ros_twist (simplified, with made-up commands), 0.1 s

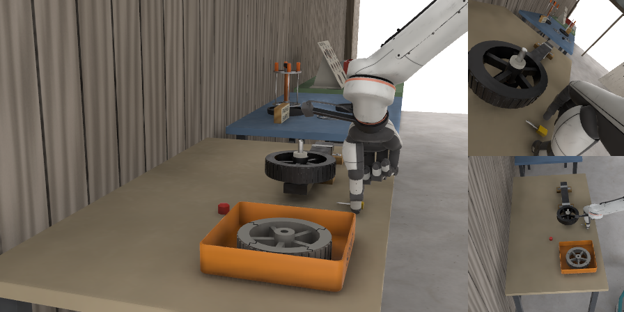R 660 -258 22, 0 -1 -100, 27 -96 1, 29, tips 21 32 177, 22 102 178, 9 62 106, -14 57 94, -30 56 85. Camera 269 808 382, 54 -81 -24, -83 -55 0

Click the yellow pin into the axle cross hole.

twist: {linear: {x: 0.000, y: 0.000, z: 0.000}, angular: {x: 0.00, y: 0.00, z: 0.00}}
gripper: {position: 0.022}
thumb: {thumb_x: -0.001, thumb_y: 0.014, thumb_z: 0.000}
index: {index_x: -0.004, index_y: -0.018, index_z: 0.000}
middle: {middle_x: 0.000, middle_y: 0.000, middle_z: 0.000}
ring: {ring_x: 0.000, ring_y: 0.000, ring_z: 0.000}
little: {little_x: 0.000, little_y: 0.000, little_z: 0.000}
